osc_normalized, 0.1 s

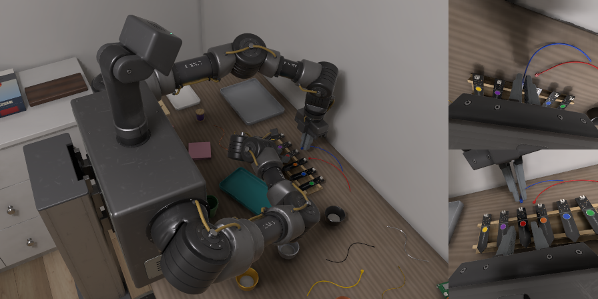R 542 163 34, 80 7 -59, 9 -100 0, 33. L 635 165 40, -10 -1 -99, 7 -100 0, 7. Base. Camera -58 -651 1075, 30 63 -71, 90 -44 -1

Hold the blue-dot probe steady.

[-0.002, -0.052, 0.020, -0.001, 0.001, -0.020, 0.40, 0.003, -0.066, 0.000, -0.001, 0.000, -0.016, 1.00, 0.000, 0.000, 0.000]
